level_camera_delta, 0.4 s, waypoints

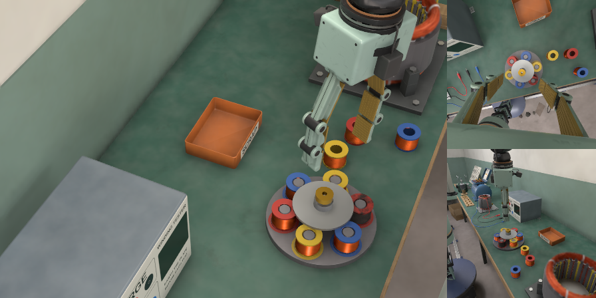R 180 859 802, -8 99 -8, 78 11 62, 105. Camera 1066, -1 74 68, 100 1 0

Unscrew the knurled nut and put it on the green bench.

R481519485509506490500
